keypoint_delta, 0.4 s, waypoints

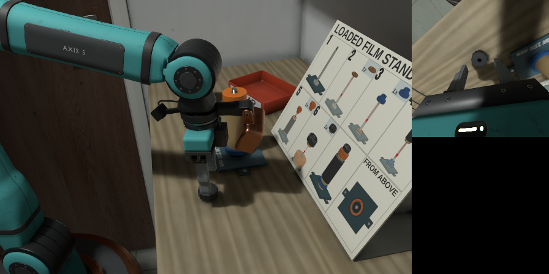R -34 476 625, 3 100 0, 17 0 99, 59. Camera 1391, -4 53 85, 100 8 0

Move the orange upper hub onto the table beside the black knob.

R501368555562494483536494519
